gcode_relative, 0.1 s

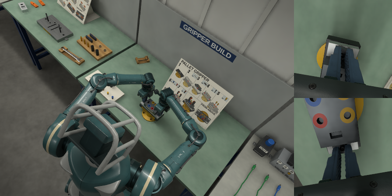R 530 -105 105, 0 0 -100, 96 -29 0, 9. L 574 31 104, 0 1 -100, 95 -30 0, 9. Base. Camera -185 -212 1253, 55 17 -82, 44 -89 11

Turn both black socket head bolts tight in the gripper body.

T1 G91 G1 X-1.0 Y0.9 Z0.0 A0.0 B-0.1 C-12.0 S0.0
T2 G91 G1 X1.3 Y-0.5 Z0.0 A0.1 B0.1 C-12.0 S0.5
